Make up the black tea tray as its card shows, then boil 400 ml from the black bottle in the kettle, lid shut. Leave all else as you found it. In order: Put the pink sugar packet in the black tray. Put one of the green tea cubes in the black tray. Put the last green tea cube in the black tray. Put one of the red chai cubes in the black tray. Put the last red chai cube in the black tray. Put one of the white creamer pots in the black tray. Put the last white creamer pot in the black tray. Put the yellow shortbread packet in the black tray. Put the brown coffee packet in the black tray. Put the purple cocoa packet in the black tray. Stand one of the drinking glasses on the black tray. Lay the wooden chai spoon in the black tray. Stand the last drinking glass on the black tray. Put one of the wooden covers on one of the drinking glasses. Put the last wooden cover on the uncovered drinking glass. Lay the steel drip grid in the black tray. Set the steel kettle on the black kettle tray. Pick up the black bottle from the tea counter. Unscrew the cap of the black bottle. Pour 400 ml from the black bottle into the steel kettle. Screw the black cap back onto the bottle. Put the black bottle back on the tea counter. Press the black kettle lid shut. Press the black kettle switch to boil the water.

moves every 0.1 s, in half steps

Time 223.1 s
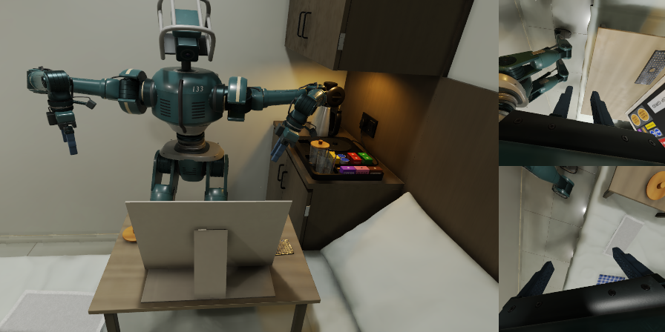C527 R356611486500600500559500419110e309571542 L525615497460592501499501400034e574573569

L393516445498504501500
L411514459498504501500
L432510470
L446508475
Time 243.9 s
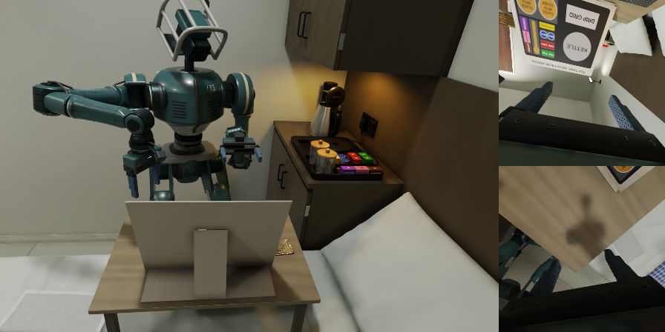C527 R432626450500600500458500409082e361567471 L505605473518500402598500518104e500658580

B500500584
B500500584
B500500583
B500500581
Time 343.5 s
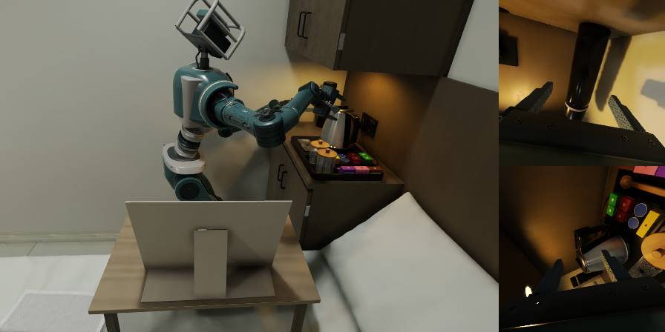C527 R598582551574541554467591476070e519575459 L596612677596500527473500596104e476646653

hold
hold
hold
hold
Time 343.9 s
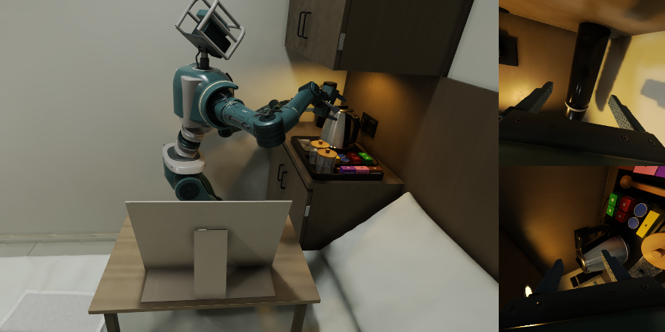C527 R598582551574541554467591476070e519575459 L596612677596500527473500596104e476646653

hold
hold
hold
hold
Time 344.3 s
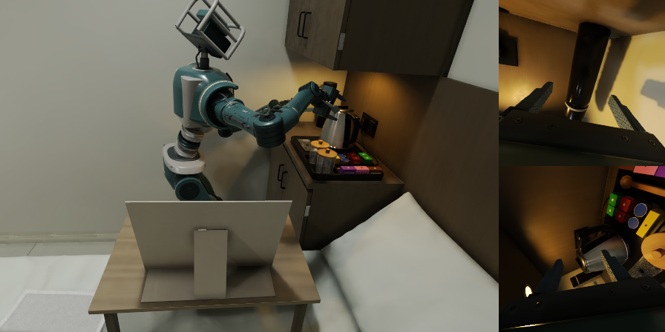C527 R598582551574541554467591476070e519575459 L596612677596500527473500596104e476646653

hold
hold
hold
hold
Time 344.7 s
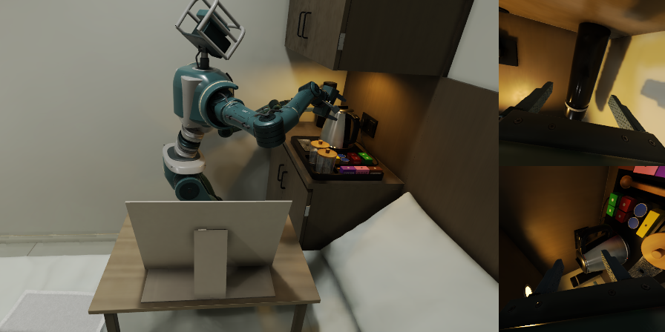C527 R598582551574541554467591476070e519575459 L596612677596500527473500596104e476646653

hold
hold
hold
hold
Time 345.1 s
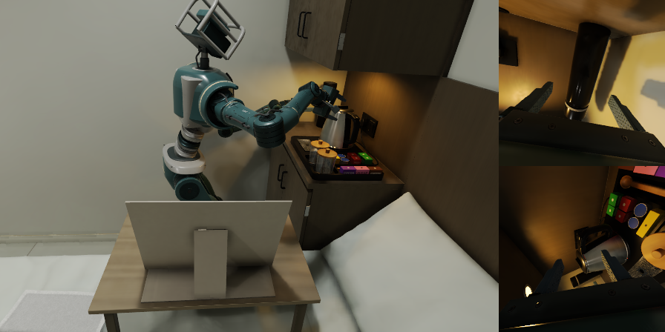C527 R598582551574541554467591476070e519575459 L596612677596500527473500596104e476646653

hold
hold
hold
hold
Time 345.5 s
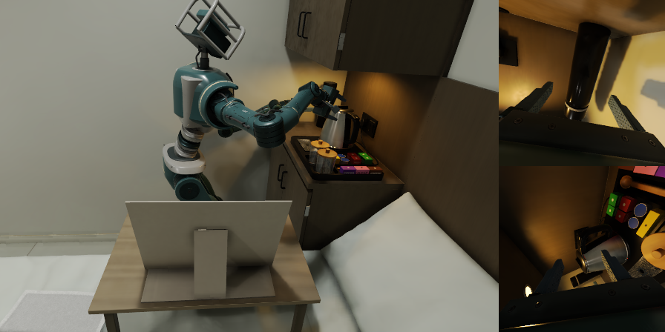C527 R598582551574541554467591476070e519575459 L596612677596500527473500596104e476646653

hold
hold
hold
hold
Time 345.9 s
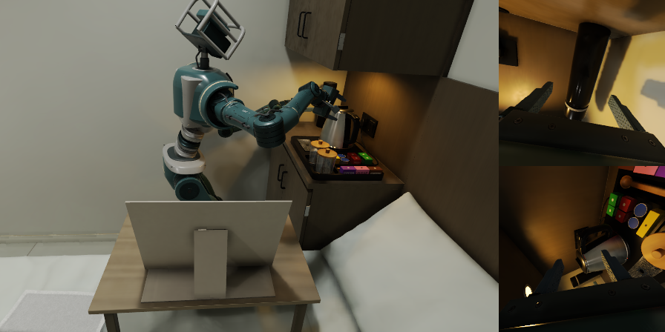C527 R598582551574541554467591476070e519575459 L596612677596500527473500596104e476646653

hold
hold
hold
hold
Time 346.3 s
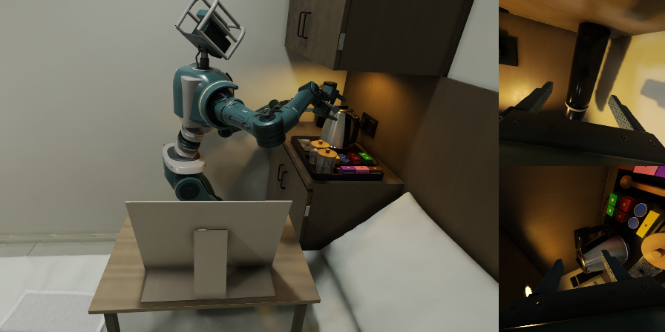C527 R598582551574541554467591476070e519575459 L596612677596500527473500596104e476646653

hold
hold
hold
hold
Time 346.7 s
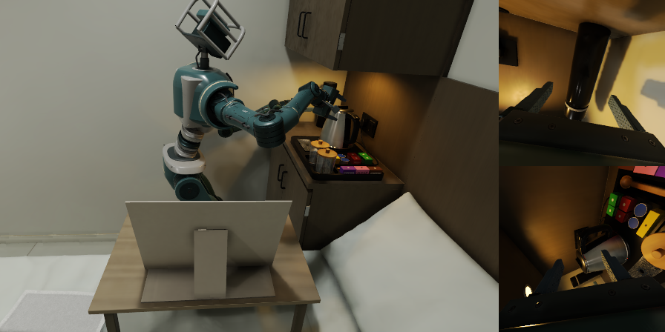C527 R598582551574541554467591476070e519575459 L596612677596500527473500596104e476646653

hold
hold
hold
hold
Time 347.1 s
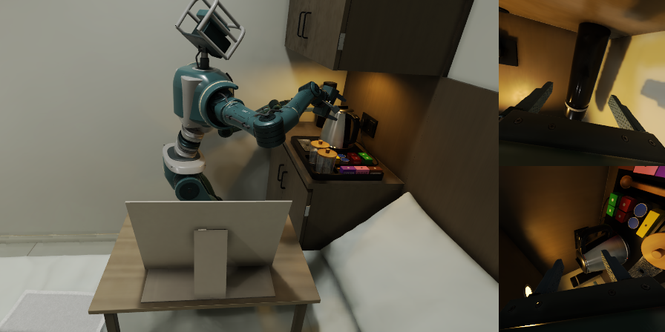C527 R598582551574541554467591476070e519575459 L596612677596500527473500596104e476646653

hold
hold
hold
hold
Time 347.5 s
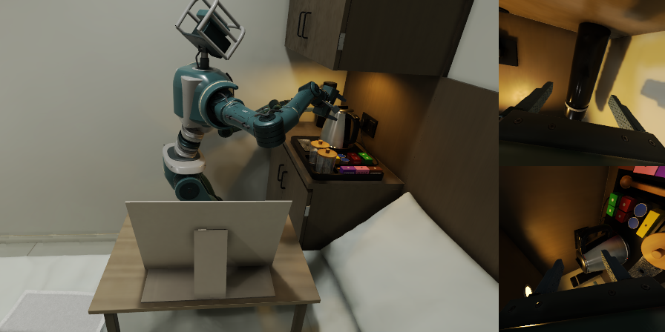C527 R598582551574541554467591476070e519575459 L596612677596500527473500596104e476646653

hold
hold
hold
hold
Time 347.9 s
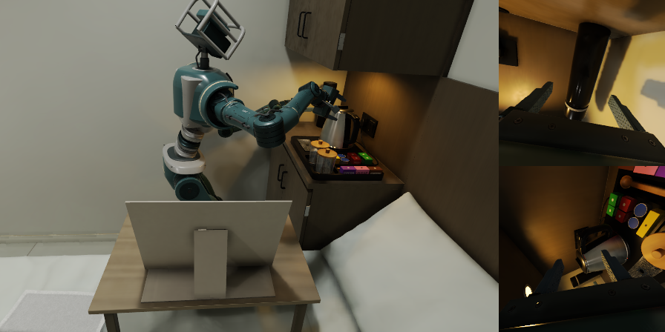C527 R598582551574541554467591476070e519575459 L596612677596500527473500596104e476646653

hold
hold
hold
hold
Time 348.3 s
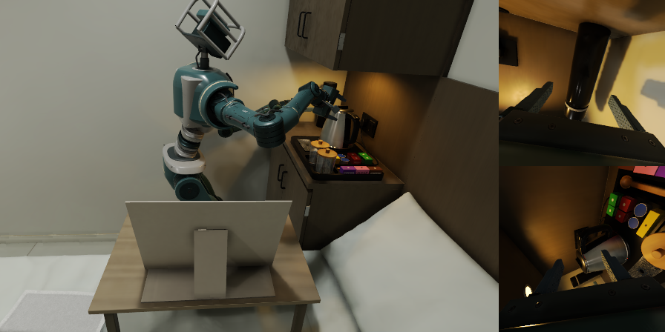C527 R598582551574541554467591476070e519575459 L596612677596500527473500596104e476646653

hold
hold
hold
hold
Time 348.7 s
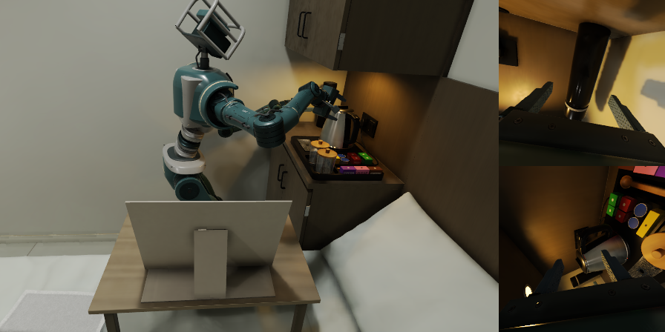C527 R598582551574541554467591476070e519575459 L596612677596500527473500596104e476646653

hold
hold
hold
hold
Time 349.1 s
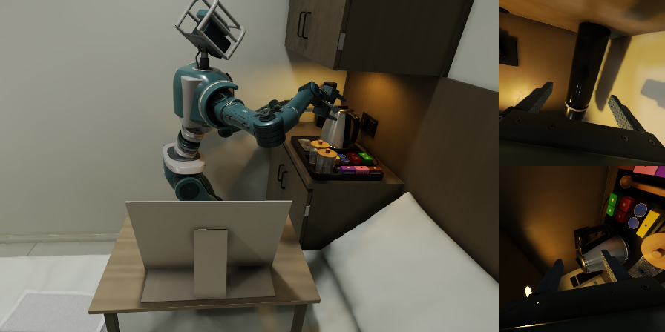C527 R598582551574541554467591476070e519575459 L596612677596500527473500596104e476646653

hold
hold
hold
hold
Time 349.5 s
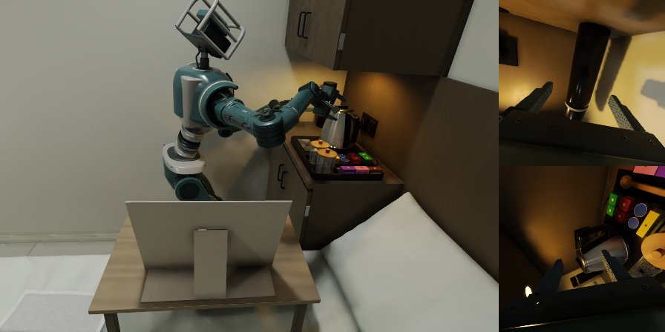C527 R598582551574541554467591476070e519575459 L596612677596500527473500596104e476646653

hold
hold
hold
hold
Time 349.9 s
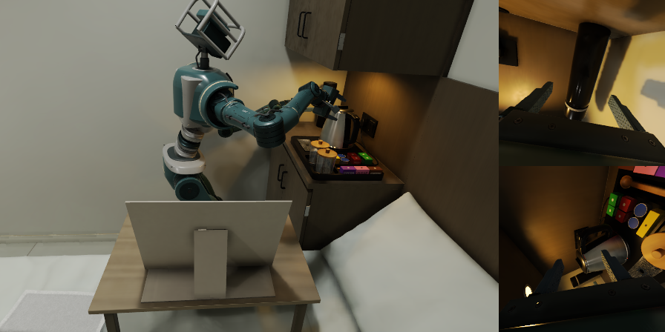C527 R598582551574541554467591476070e519575459 L596612677596500527473500596104e476646653

hold
hold
hold
hold
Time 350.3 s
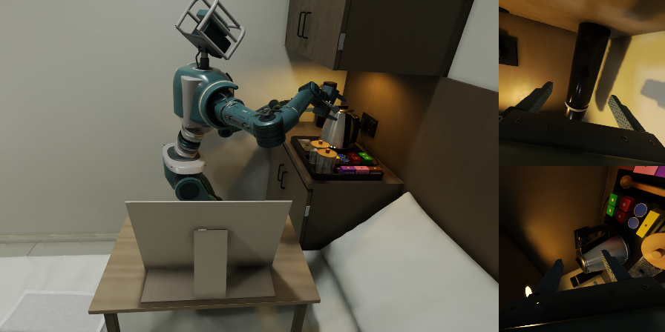C527 R598582551574541554467591476070e519575459 L596612677596500527473500596104e476646653

hold
hold
hold
hold
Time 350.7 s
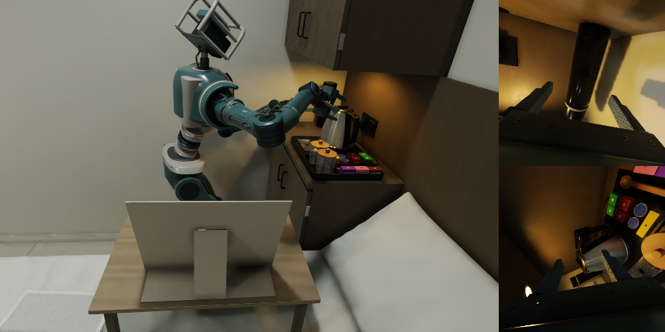C527 R598582551574541554467591476070e519575459 L596612677596500527473500596104e476646653

hold
hold
hold
hold
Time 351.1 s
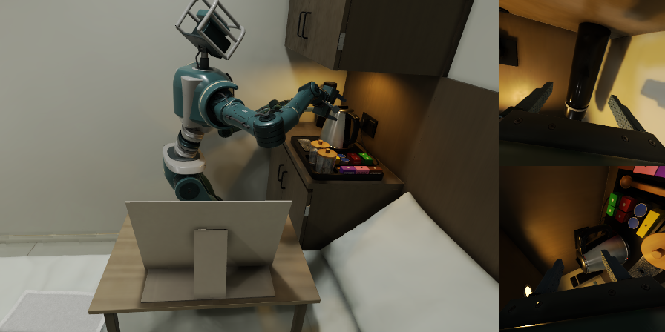C527 R598582551574541554467591476070e519575459 L596612677596500527473500596104e476646653

hold
hold
hold
hold
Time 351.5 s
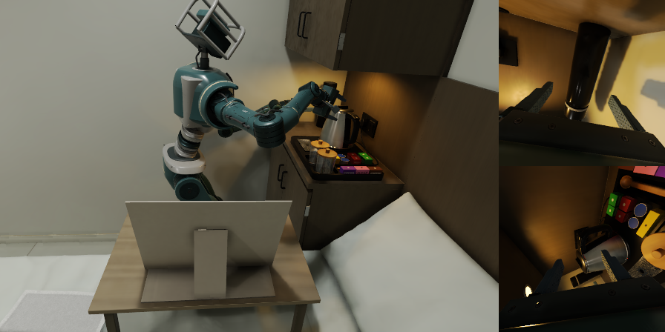C527 R598582551574541554467591476070e519575459 L596612677596500527473500596104e476646653

hold
hold
hold
hold
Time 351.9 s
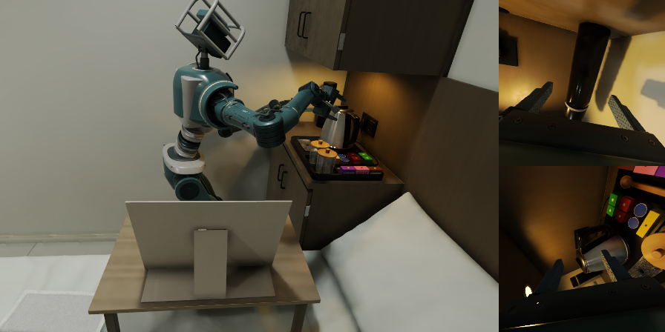C527 R598582551574541554467591476070e519575459 L596612677596500527473500596104e476646653

hold
hold
hold
hold
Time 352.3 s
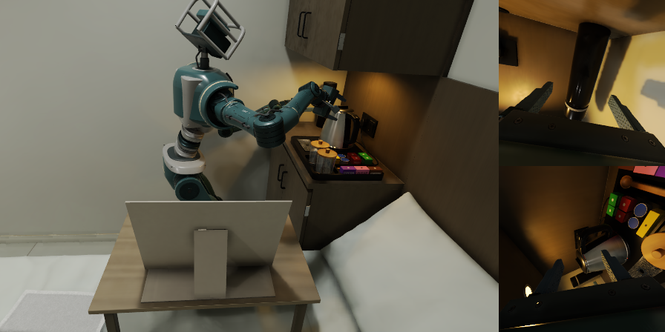C527 R598582551574541554467591476070e519575459 L596612677596500527473500596104e476646653

hold
hold
hold
hold
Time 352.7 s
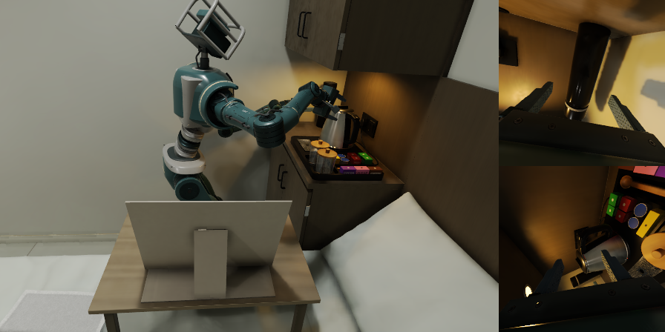C527 R598582551574541554467591476070e519575459 L596612677596500527473500596104e476646653

hold
hold
hold
hold
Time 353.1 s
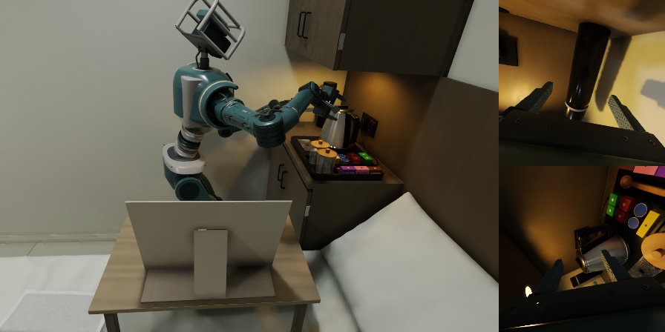C527 R598582551574541554467591476070e519575459 L596612677596500527473500596104e476646653

hold
hold
hold
hold
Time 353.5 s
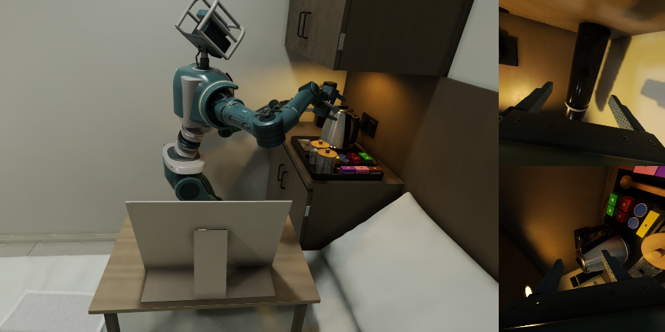C527 R598582551574541554467591476070e519575459 L596612677596500527473500596104e476646653

hold
hold
hold
hold
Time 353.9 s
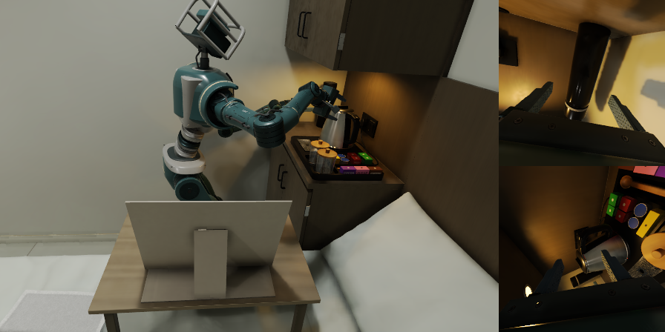C527 R598582551574541554467591476070e519575459 L596612677596500527473500596104e476646653

hold
hold
hold
hold
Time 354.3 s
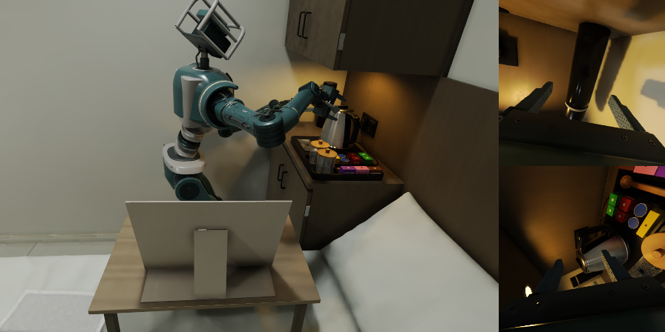C527 R598582551574541554467591476070e519575459 L596612677596500527473500596104e476646653

hold
hold
hold
hold
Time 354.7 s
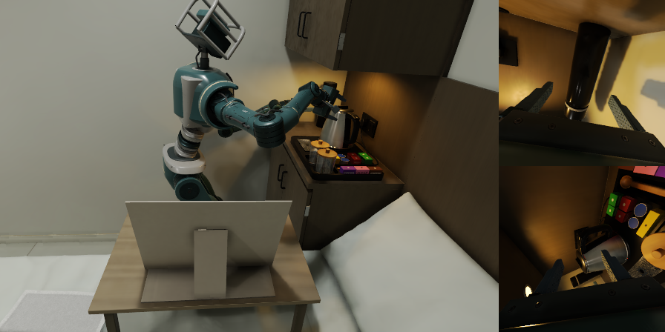C527 R598582551574541554467591476070e519575459 L596612677596500527473500596104e476646653

hold
hold
hold
hold
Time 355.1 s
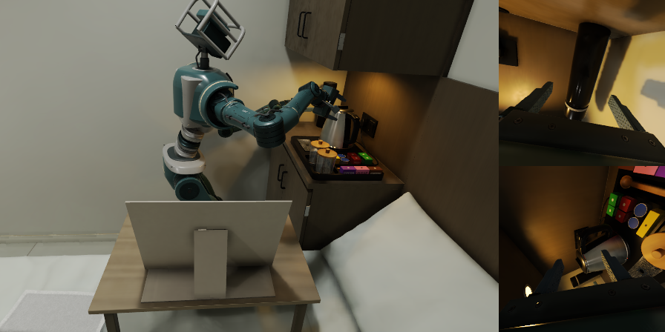C527 R598582551574541554467591476070e519575459 L596612677596500527473500596104e476646653

hold
hold
hold
hold
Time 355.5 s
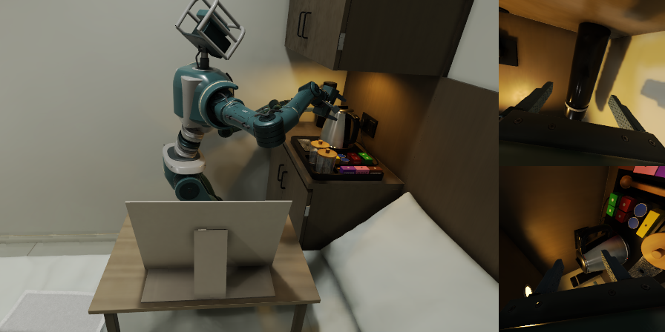C527 R598582551574541554467591476070e519575459 L596612677596500527473500596104e476646653

hold
hold
hold
hold
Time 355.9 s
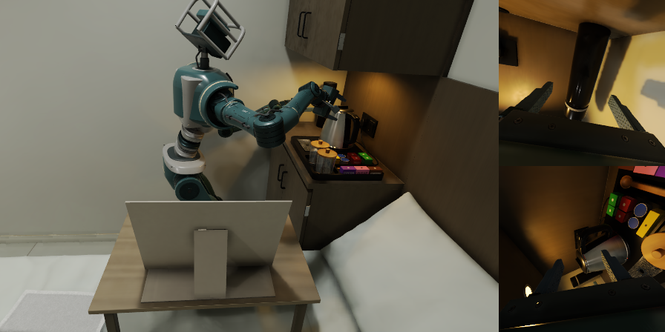C527 R598582551574541554467591476070e519575459 L596612677596500527473500596104e476646653

hold
hold
hold
hold
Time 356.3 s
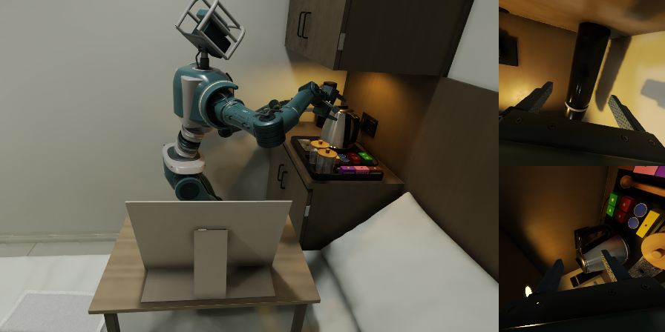C527 R598582551574541554467591476070e519575459 L596612677596500527473500596104e476646653

hold
hold
hold
hold
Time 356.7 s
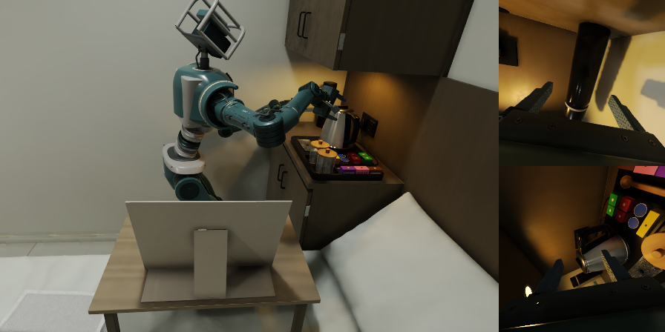C527 R598582551574541554467591476070e519575459 L596612677596500527473500596104e476646653

hold
hold
hold
hold
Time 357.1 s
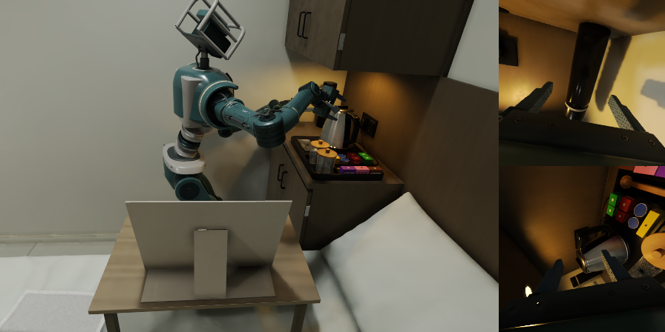C527 R598582551574541554467591476070e519575459 L596612677596500527473500596104e476646653

hold
hold
hold
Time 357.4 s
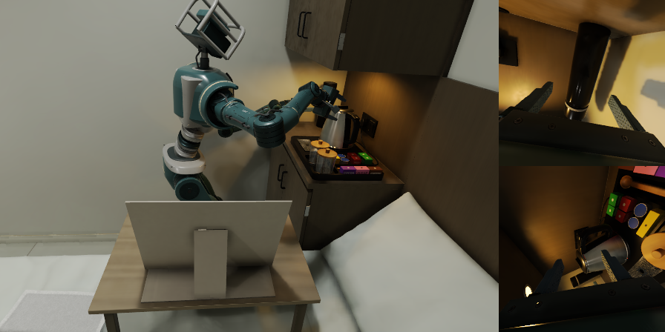C527 R598582551574541554467591476070e519575459 L596612677596500527473500596104e476646653

hold
hold
hold
hold
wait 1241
done
